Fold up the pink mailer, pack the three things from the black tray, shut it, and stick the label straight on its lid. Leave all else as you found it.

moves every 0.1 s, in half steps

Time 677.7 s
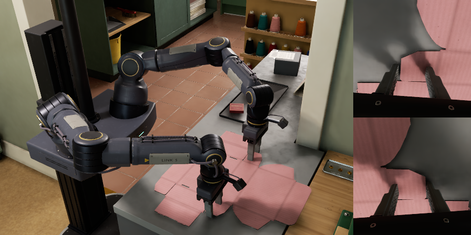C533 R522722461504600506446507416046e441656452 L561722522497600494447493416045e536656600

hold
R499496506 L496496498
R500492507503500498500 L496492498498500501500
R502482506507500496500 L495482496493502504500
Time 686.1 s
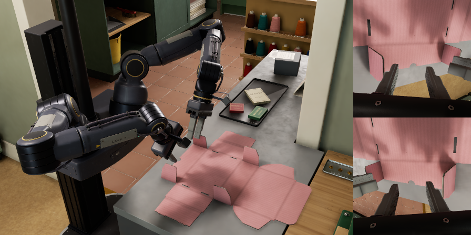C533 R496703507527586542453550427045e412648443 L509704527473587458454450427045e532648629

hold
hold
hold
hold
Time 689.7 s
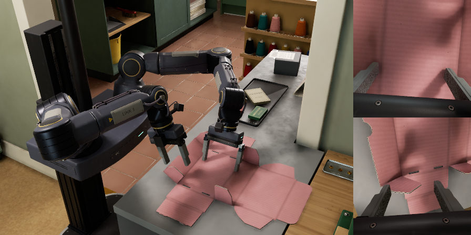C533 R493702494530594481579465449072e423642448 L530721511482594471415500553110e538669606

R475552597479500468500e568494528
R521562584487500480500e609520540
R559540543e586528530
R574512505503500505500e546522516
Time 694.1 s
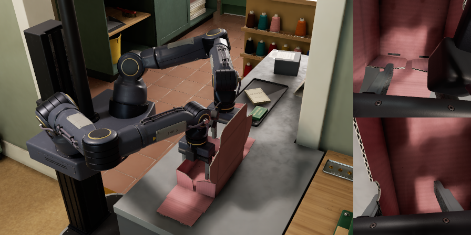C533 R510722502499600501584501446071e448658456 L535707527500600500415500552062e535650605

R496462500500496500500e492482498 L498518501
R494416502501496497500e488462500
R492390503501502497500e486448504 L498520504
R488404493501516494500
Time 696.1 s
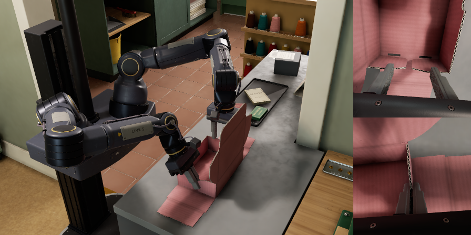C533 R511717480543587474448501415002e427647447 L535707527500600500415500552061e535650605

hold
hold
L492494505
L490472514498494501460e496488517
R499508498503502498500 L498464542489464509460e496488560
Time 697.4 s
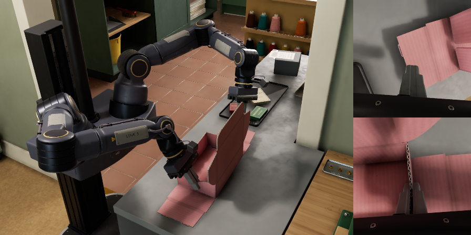C533 R511717480547586481448509415002e422649445 L555709556491590458428464440000e526655649

L552562521479416523500
L527558502485446517500
L502544489491478508500
L488524481495496503500
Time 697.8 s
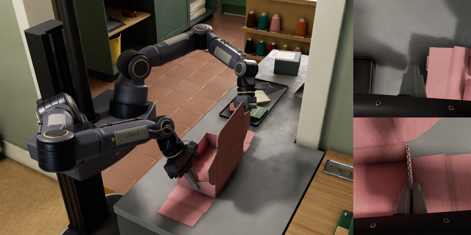C533 R511717480547586481448509415002e422649445 L560720556497585447456451425000e524662655

L484506479496500500500
L487484480495498496500
R500508500500502500500 L489468483494496490500e494486506
R500508500495502503500 L488452481490490485500e487472513
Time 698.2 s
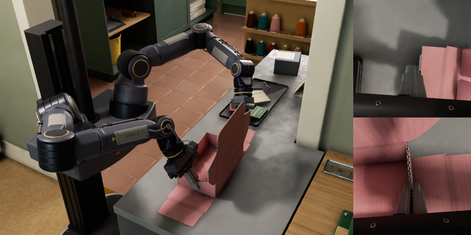C533 R511717480546587480448508415002e422649445 L558716553502583444455450426000e523662655

R501508502492500505500 L482442476488488481520e484462515
R501510502490500506500 L479438471484486479500e481456515
R500514500492500505500 L481440470479484478530e478456517
L480442461475482480500e482456509
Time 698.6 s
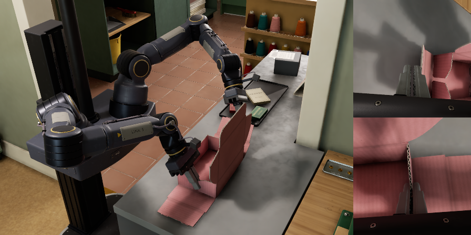C533 R511717480543587475448501415002e427648447 L554704547520574436456448427012e519653658

L478444450474484486535e492460495
L473458444475486490500e504472483
L467476445477488494517e512492478
L463492443481492496500e525520472
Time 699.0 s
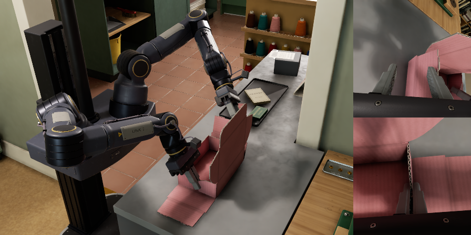C533 R511717480543587474448500415002e427648447 L549697536531561427459439432050e520647656

L461500439486494497505e537542462
L463514443498496497500e544548450
L468526450508498495497e542534440
L473538458519500488500
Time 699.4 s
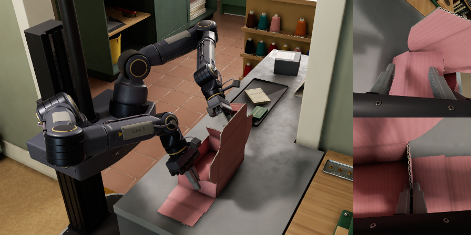C533 R511717480543587474448500415002e427647447 L542701525535559427459440431055e528655646

L478542466528500484493
L482538476541500476500
L487532484554500470495
L495530492558500465500
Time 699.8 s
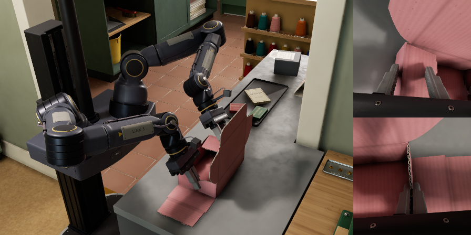C533 R511717480543587474448500415002e427647447 L539708520547571447451471418044e533649627

L498536497555500467494
L501544502540500477500
L499548503524500489496
R498514501500500500500 L500538504511500498500
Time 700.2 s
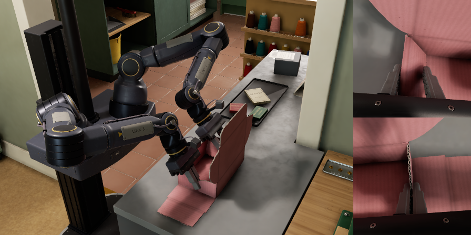C533 R511717480543587474448500415002e427648448 L540715521558573465449500414035e534645609

L500524504506500501487
L503508508501500502500
L502502506499500503490
L503500508501500502490
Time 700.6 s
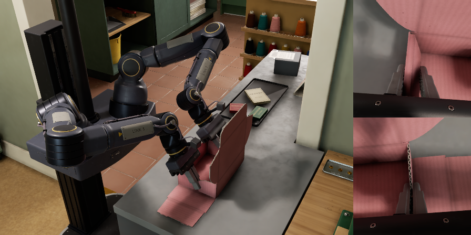C533 R511717480543587474448500415002e427647448 L540716522557574464448499414022e534645610

L504498509503500501490
L504496509504498500490e500502504
L504496509504498500491e500500504
L502498506504498500493
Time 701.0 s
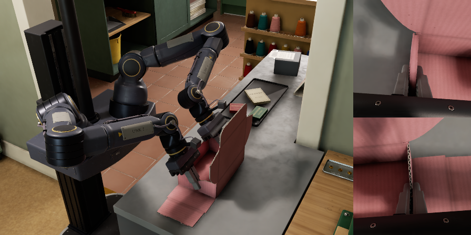C533 R511717480543587474448500415002e427647447 L541715523557574465448499415009e534645612

L499498503502498499495
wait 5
L502498503
hold
hold
L502508503
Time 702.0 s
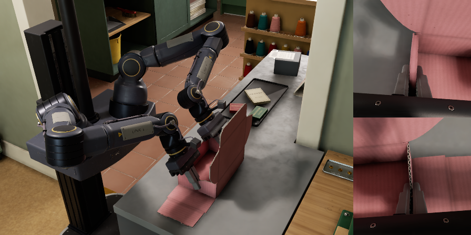C533 R511717480543587474448500415002e427647447 L541715523558574465448500414009e534645612

L502516503
L502522503
R498514501500500500520 L502528503
L502530503
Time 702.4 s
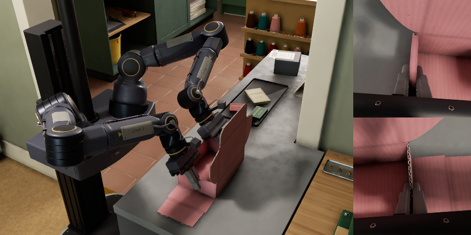C533 R511717480543587474448500415002e428648448 L541715523558574465448500415009e534645612

hold
hold
hold
hold
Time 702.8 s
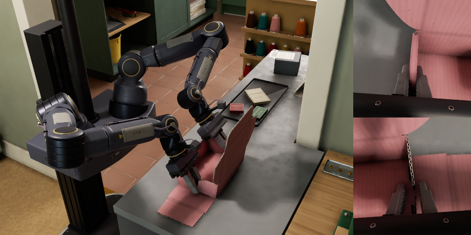C533 R511719480543587474448500415022e428649447 L541715523558574465448500415009e534645612

R497492502
R487470509 L502524503
R475446516e478466502 L502518503
R468432521e473458506
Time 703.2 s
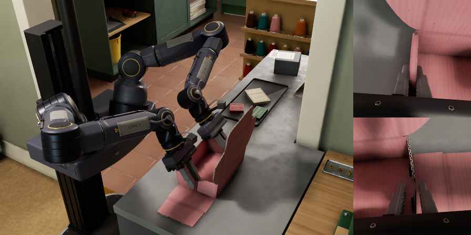C533 R508712482543587474448500415022e426645448 L541715523558574465448500415009e534645612

R464434514503500501478e462458503 L502516503
R452450476516498499500e413476487 L502516503497498502500
R440470436531496499500e363506472 L502516503495498503500
R440492403539496498500e347538470 L502516503493498504500
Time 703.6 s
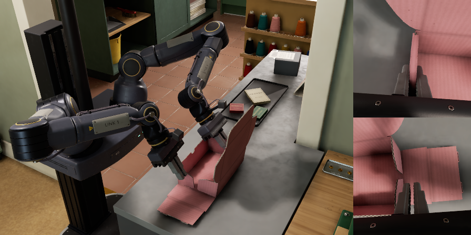C533 R498703475543589487449512415000e409640445 L541716523557574463448497415009e534645613

R456506395539494498500e376562477 L502516503493498504500
R470520391539494498500e412582481 L503516505492498505500
R480534391539494498500e444596484 L503516505492498505500
R493556404539494498500e477600486
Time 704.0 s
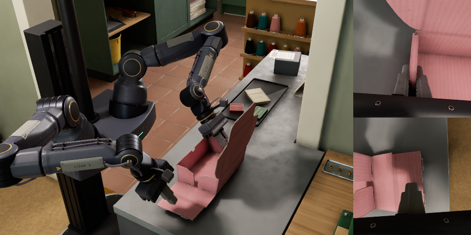C533 R492708453544589514453536420000e389656441 L541715524554573460448491415009e534647617

R505568423535496499500e505596490
R510566460525498498500e515574493
R511546498511498498500e511544498
R511524521503500498500
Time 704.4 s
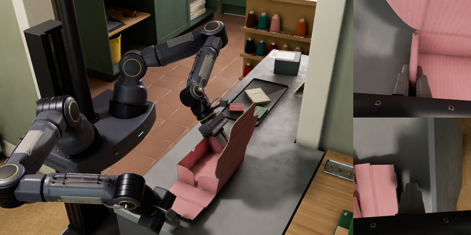C533 R494720446545585529455549426000e390671440 L541715524554574460448491415009e534647617

R512506526501500497500
R511486521498502494500
R511468517495506489500 L501516502
R512450519490512485500 L501516502506500498500
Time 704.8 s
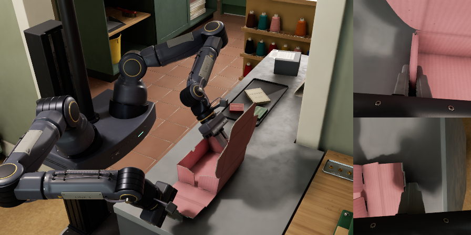C533 R496717450550582526455551426000e389671440 L541715524555574460449492415009e534647617

R513440525488514481520e472472504 L500516500511500495500
R517438530489516476500 L500518500513500494500
R518440531493516471530 L500522500509500496500
R525444536495516470500
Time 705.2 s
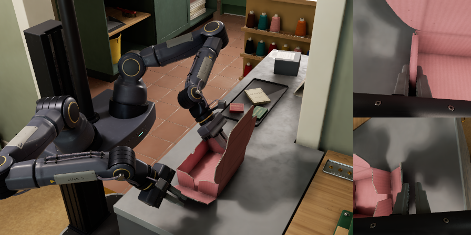C533 R499704456566574514456553428016e384665441 L541715523558574465449500414009e534645612

R533444543498516471531e495482503
R537460550503514475500e504490500
R537474554504512476512e517502496
R535492558505510482500
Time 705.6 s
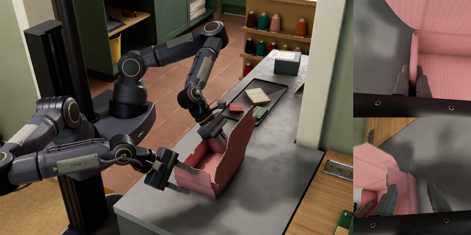C533 R507697465579561507459561432050e384662441 L541716523558574465449500414009e534645612

R534500561504506488505
R533516559500504496500
R532526553491502504500
R528538546481500512500 L501522502501500502500
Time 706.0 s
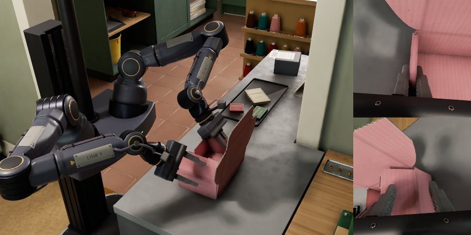C533 R513701477580559503458560432055e395665439 L541715523558574465449500414009e534645612

R520542535473500517493
R516540528460498526500
R510532520448498534488e608444521
R505528511442500535500
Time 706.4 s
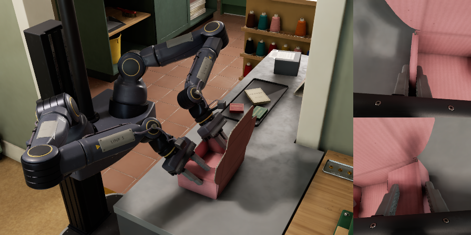C533 R516707481569571484451529418043e413658441 L541715523558574466449500414009e534645612

R500536504445500533495
R499546498461500525500
R499550498479500516496
R498540497
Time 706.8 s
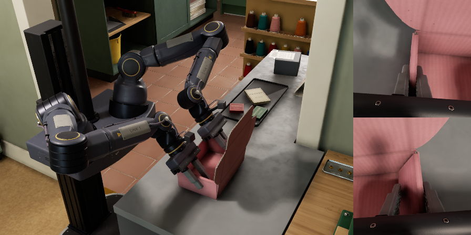C533 R516715481558574465448500415036e429652447 L541715523558574466449500414009e534645611

R498522497500498504486
R495508492
R498502497503498501490
R497498495500500500490
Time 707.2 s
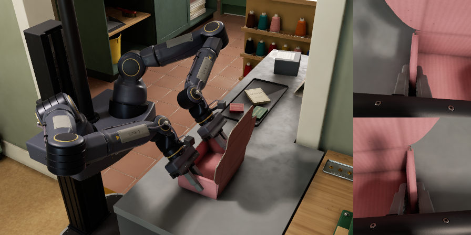C533 R515716479557574466448500414014e428653446 L541716523558574466449500414009e534645612

R499494498500500500492
R498492497500500500493
R497492499500500500495
hold
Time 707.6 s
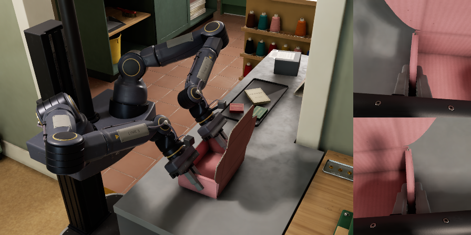C533 R514716479557574465448499414009e427652446 L541716523558574465449499414009e534645612

hold
hold
R499504498
R497514499
R497520499
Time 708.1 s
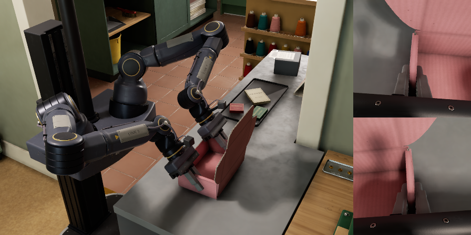C533 R514716478558574466449500414009e427653446 L541716523558574466449500414009e534645612

R497522499500500500515e503524498
hold
hold
hold
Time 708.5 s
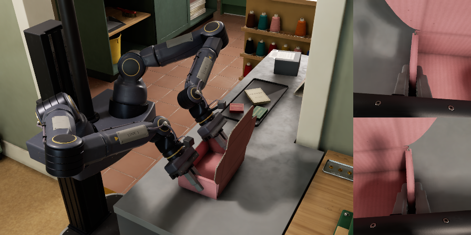C533 R514716478558574466449500414009e427654446 L541716523558574466449500414009e534645612

hold
hold
hold
hold
R502510496497500499500
